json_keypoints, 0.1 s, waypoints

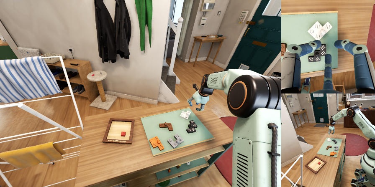R 613 -191 974, 27 -8 -96, -32 -95 -1, 35, tips 0 -27 146, 22 13 146, -22 13 146. Base. Camera 59 208 1532, 78 -2 -62, -2 -100 0
{"arm": {"points": [580.4, -180.8, 1089.5, 621.4, -164.4, 974.6, 603.6, -216.8, 974.1], "thumb": [0.0, -26.6, 146.5], "index": [21.8, 12.5, 146.3], "middle": [-21.8, 12.5, 146.3]}, "base": [0.0, 0.0, 0.000]}

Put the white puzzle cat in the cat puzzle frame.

{"arm": {"points": [630.3, -184.0, 1050.2, 646.8, -160.3, 930.6, 630.3, -212.6, 930.5], "thumb": [0.0, -26.1, 146.5], "index": [22.0, 13.3, 146.8], "middle": [-22.0, 13.3, 146.8]}, "base": [-0.8, 0.1, 0.000]}
